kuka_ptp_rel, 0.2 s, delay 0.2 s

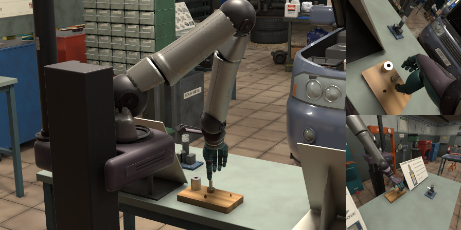R joints 38 57 29 122 -20 -18 -37, 459 16 932, 0 0 -100, 85 52 0, 54, tips 15 13 124, 21 82 126, 4 82 125, -13 82 122, -28 84 110. Torso joints 853. Base. Camera -969 -989 1619, 75 61 -27, 63 -78 -2

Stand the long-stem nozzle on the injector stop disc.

PTP_REL {A1 -0.44, A2 1.33, A3 -0.63, A4 -0.56, A5 -0.16, A6 -0.78, A7 -0.33}
GRIP(48.3)
SET_thumb({thumb_x -0.1, thumb_y 4.3, thumb_z 0.0})
SET_index({index_x 0.0, index_y -5.0, index_z 0.0})
SET_middle({middle_x 0.0, middle_y -5.7, middle_z 0.0})
SET_ring({ring_x 0.0, ring_y -4.8, ring_z 0.0})
SET_little({little_x 0.0, little_y -4.0, little_z 0.0})
